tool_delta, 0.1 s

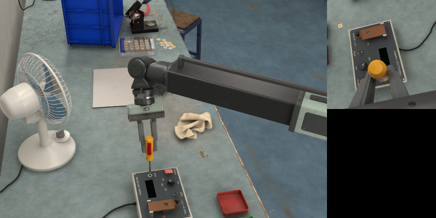R -35 916 957, 10 88 -46, -98 1 -20, 25. Camera 1854, 1 62 78, 100 -1 0

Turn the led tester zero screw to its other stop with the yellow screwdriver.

R498500503500500500475
